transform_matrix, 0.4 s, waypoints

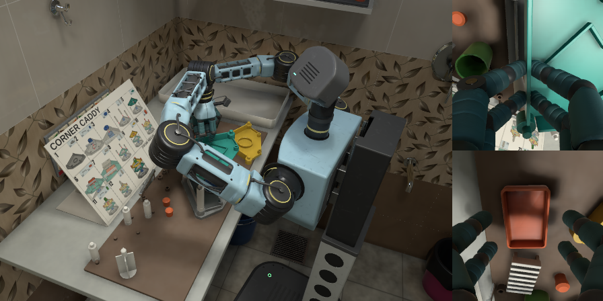R 534 -168 62, 0 0 -100, -97 -25 0, 67, tips 19 -42 131, 19 42 131, -19 42 131, -19 -42 131. L 392 45 192, -12 10 -99, -78 60 16, 0, tips 19 7 131, 19 -7 131, -19 -7 130, -19 7 130. Base. Camera -134 835 904, 38 -68 -63, -85 -52 4
right matrix: 0.246 -0.969 -0.003 0.534 -0.969 -0.246 0.001 -0.168 -0.002 0.002 -1.000 0.062; gripper: 0.067; thumb: 0.019 -0.042 0.131; index: 0.019 0.042 0.131; middle: -0.019 0.042 0.131; ring: -0.019 -0.042 0.131
left matrix: -0.607 -0.785 -0.123 0.392 -0.794 0.599 0.097 0.045 -0.002 0.157 -0.988 0.192; gripper: 0.000; thumb: 0.019 0.007 0.131; index: 0.019 -0.007 0.131; middle: -0.019 -0.007 0.130; ring: -0.019 0.007 0.130
base: 0.000 0.000 0.000

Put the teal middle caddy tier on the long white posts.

right matrix: 0.240 -0.971 -0.003 0.534 -0.971 -0.240 0.001 -0.168 -0.002 0.002 -1.000 0.062; gripper: 0.068
left matrix: -0.613 -0.785 -0.088 0.391 -0.790 0.608 0.082 0.045 -0.011 0.120 -0.993 0.177; thumb: 0.019 -0.016 0.117; index: 0.019 0.026 0.107; middle: -0.019 0.026 0.107; ring: -0.019 -0.025 0.106
